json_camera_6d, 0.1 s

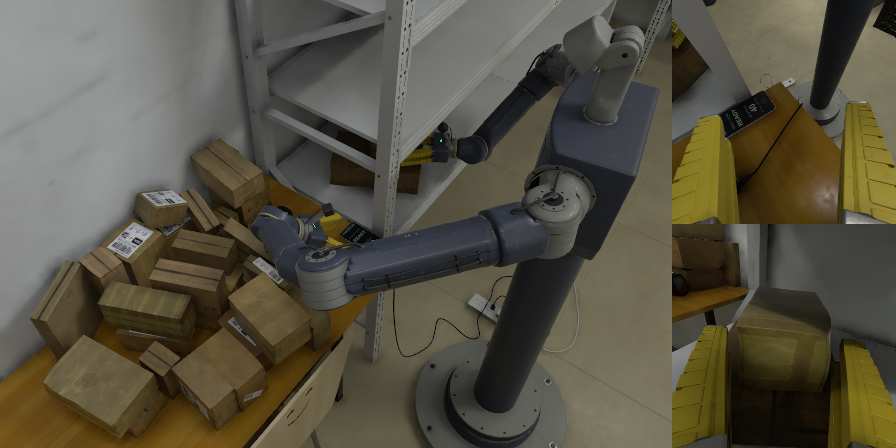R 208 -254 2033, -98 -8 17, 17 -75 64, 103. L 30 43 1650, 76 15 63, 37 69 -62, 110. Camera 1445, 0 -66 -76
{"right": {"position": [0.208, -0.254, 2.033], "rotation": [-0.080, -0.659, -0.748, 0.171, -0.748, 0.641], "gripper": 0.103}, "left": {"position": [0.030, 0.043, 1.650], "rotation": [0.527, -0.707, -0.471, 0.375, 0.691, -0.618], "gripper": 0.110}}

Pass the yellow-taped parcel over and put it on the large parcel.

{"right": {"position": [0.208, -0.254, 2.033], "rotation": [-0.088, -0.665, -0.742, 0.171, -0.744, 0.646], "gripper": 0.110}, "left": {"position": [0.030, 0.043, 1.650], "rotation": [0.527, -0.707, -0.472, 0.374, 0.692, -0.618], "gripper": 0.110}}
